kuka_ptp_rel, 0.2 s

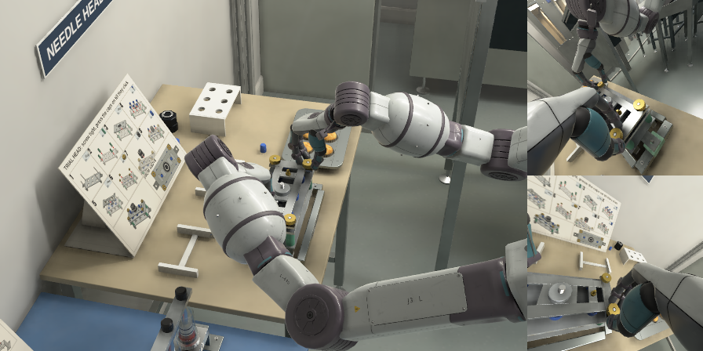R joints 39 32 -24 109 15 -95 46, 707 -272 138, 0 -1 -100, 93 -36 1, 21, tips 21 36 153, 34 79 155, 8 77 154. L joints 68 14 -49 68 81 -86 -62, 749 -42 135, 0 0 -100, 19 98 0, 21, tips 24 -36 154, 34 -76 155, 9 -78 155. Torso joints 554. Base. Camera 117 1130 1349, 35 -68 -64, -90 -44 -3

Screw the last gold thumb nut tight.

R: PTP_REL {A1 -0.04, A2 4.11, A3 -0.06, A4 -0.46, A5 10.63, A6 8.28, A7 -12.24}
R: GRIP(21.7)
R: SET_index({index_x 0.0, index_y 1.1, index_z 0.0})
R: SET_middle({middle_x 0.0, middle_y 1.1, middle_z 0.1})
L: PTP_REL {A1 -2.95, A2 2.68, A3 0.83, A4 7.43, A5 -6.69, A6 6.63, A7 16.82}
L: GRIP(21.7)
L: SET_thumb({thumb_x -0.1, thumb_y 1.1, thumb_z 0.0})
L: SET_index({index_x 0.1, index_y -1.0, index_z 0.0})
L: SET_middle({middle_x 0.0, middle_y -1.1, middle_z 0.1})
